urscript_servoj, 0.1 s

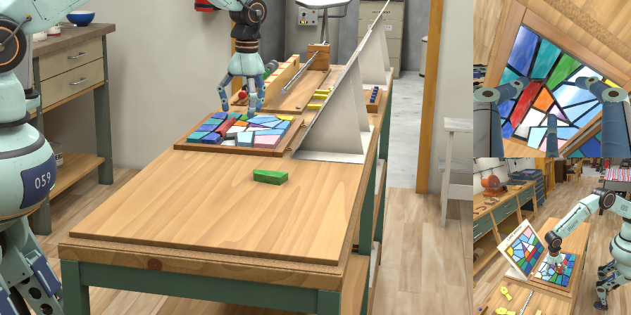R joints -46 49 70 -5 58 48, 416 450 67, -3 -1 -100, 100 0 -3, 84, tips 0 -50 147, 43 25 147, -43 25 146. Torso joints 289. Base. Camera 855 -1368 519, -23 93 -30, 97 25 0
servoj([-0.8017, 0.8618, 1.2159, -0.0890, 1.0045, 0.8450])
rq_move(105)
set_thumb([0.000, -0.050, 0.147])
set_index([0.043, 0.025, 0.147])
set_middle([-0.043, 0.025, 0.146])
set_torso([0.289])
set_base([0.000, 0.000, 0.0000])

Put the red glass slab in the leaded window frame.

servoj([-0.8020, 0.8738, 1.2130, -0.0895, 0.9948, 0.8460])
rq_move(106)
set_middle([-0.044, 0.024, 0.147])
